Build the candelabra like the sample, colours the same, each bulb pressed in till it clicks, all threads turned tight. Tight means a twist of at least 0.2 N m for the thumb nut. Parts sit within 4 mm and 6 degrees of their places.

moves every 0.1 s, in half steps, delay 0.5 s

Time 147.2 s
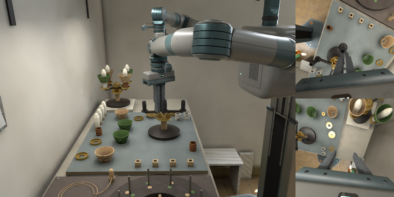C519 R516574613500600499495501600070e561522684 L510604507500600501411500453009e544523429

L516492523500546500500
L514498517500538500500
L511506513500528500500
L509514507
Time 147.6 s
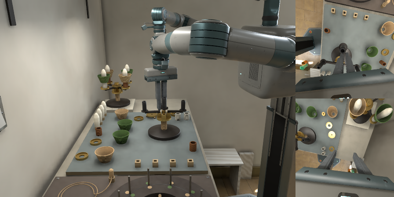C519 R516574613500600499495501600070e561522684 L512602511500600500403500476009e543523431

L506520503
L504516500
hold
hold
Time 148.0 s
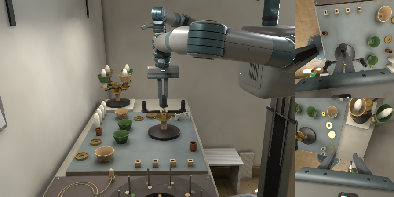C519 R516574613500600499495501600070e561522684 L514602515500600500400500501009e541524434

L504500498
hold
hold
L502508500
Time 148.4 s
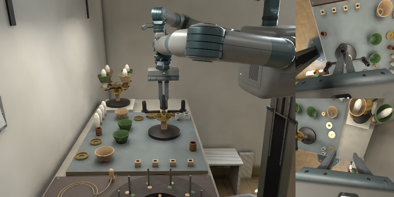C519 R516574613500600499496501600070e561522684 L515604515500600500400500505009e540525434

L502518500
L502524500
L502524500
L504518500
L504512500
L504508500
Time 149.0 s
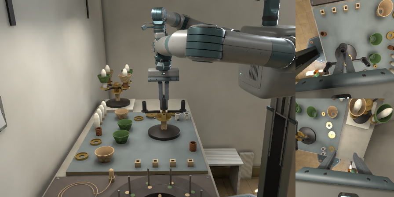C519 R516574613500600499495501600070e561522684 L515605515500600501400500505009e540526434

L502508500
hold
hold
L502504500
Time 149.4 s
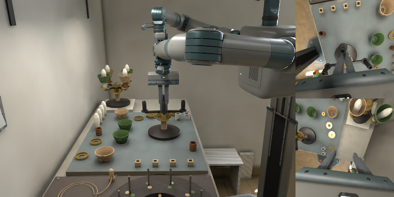C519 R516574613500600499496501600070e561522684 L515609516500600500400500505009e540528435

hold
hold
hold
L502510500e498502504
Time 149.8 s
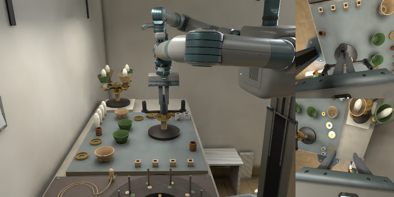C519 R516574613500600499495501600070e561522684 L515610515500600501400500504009e540529435

L502522500
L502526500
L502524500500500500517
hold
hold
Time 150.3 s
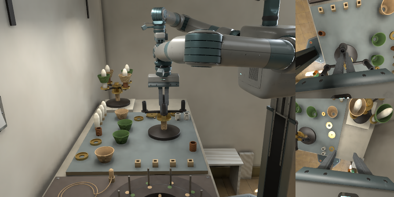C519 R516574613500600499496501600070e561522684 L515611515500600500400500505009e539529435

hold
R504500496502498500514 L504496498
R499520484 L504474496
R491544471 L502446496
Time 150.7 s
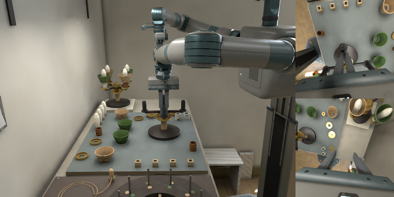C519 R516574613500600499495501600070e561522684 L515614516500600500400500505026e539531435

R482576453500496500500 L501410490500506500500
R474600438500494500500 L500384480500512500540
R472618430500492500500 L501374462500524500540
R471624424500492502500e429530450 L499378446500534500540
